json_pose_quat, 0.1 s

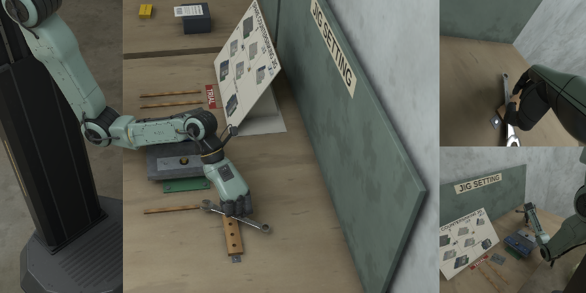R 644 159 42, 5 -2 -100, 98 -20 6, 11, tips 22 35 129, 24 78 131, 8 52 89, -14 49 80. Base. Camera 1287 -552 1223, -50 51 -70, 71 70 0
{"arm": {"position": [0.644, 0.159, 0.042], "rotation": [0.023, 0.775, 0.631, 0.016], "gripper": 0.011, "thumb": [0.022, 0.035, 0.129], "index": [0.024, 0.078, 0.131], "middle": [0.008, 0.052, 0.089], "ring": [-0.014, 0.049, 0.080]}, "base": [0.000, 0.000, 0.000]}

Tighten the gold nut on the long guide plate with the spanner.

{"arm": {"position": [0.651, 0.161, 0.044], "rotation": [0.019, 0.683, 0.730, 0.023], "ring": [-0.014, 0.049, 0.079]}}
